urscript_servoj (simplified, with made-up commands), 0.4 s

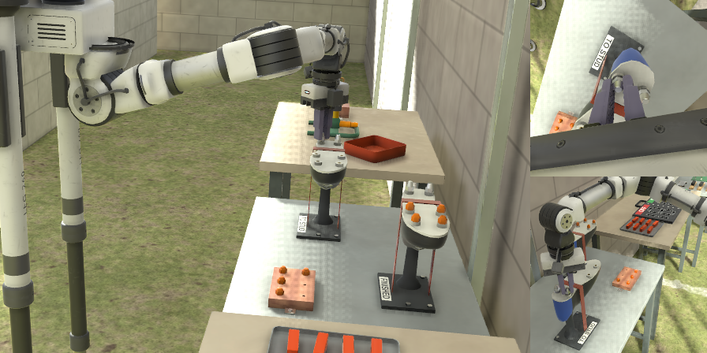R joints 12 109 -94 93 109 -85 127, 675 315 914, 0 0 -100, 72 69 0, 13. Torso joints 564. Base. Camera 695 -1419 1390, -8 94 -32, 99 10 5
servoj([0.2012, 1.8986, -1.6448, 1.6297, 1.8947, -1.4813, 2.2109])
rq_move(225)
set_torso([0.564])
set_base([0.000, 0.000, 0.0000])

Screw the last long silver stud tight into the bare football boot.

servoj([0.2070, 1.9029, -1.6467, 1.6352, 1.9007, -1.4696, 2.7648])
rq_move(191)
set_torso([0.563])
set_base([0.000, 0.000, -0.0001])
